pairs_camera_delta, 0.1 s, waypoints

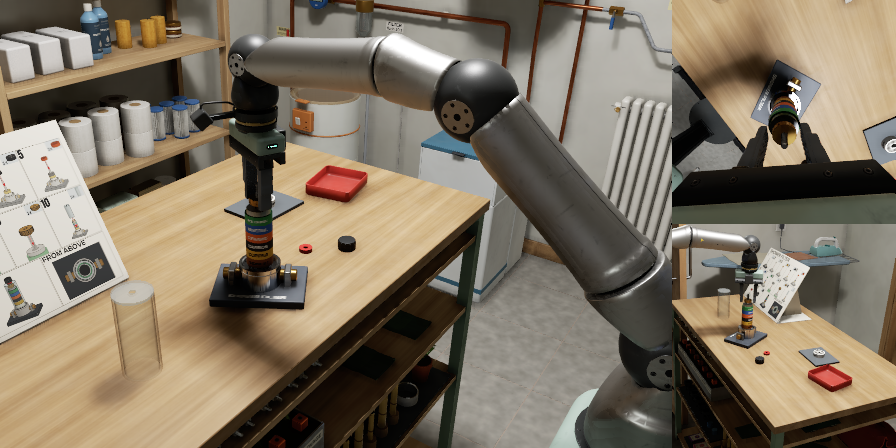R -128 -45 1100, -3 89 46, -52 -41 75, 42. Camera 651, 3 -89 -46

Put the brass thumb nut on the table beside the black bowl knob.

position x=+0 y=+0 z=+1 rotation rx=-0.9 ry=+29.8 rz=+15.5
